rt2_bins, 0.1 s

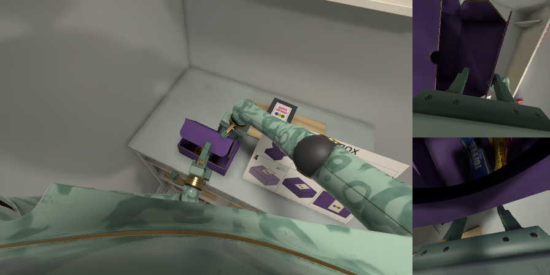R 505 -25 73, 11 22 -97, 33 91 25, 68. L 378 46 157, 98 -21 7, -7 3 100, 53. Base. Head 8 60. Camera 82 10 754, 50 7 -86, 14 -99 0

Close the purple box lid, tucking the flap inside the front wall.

0 128 128 128 128 128 128 97 126 128 125 133 141 127 119 128 128 128 128 128
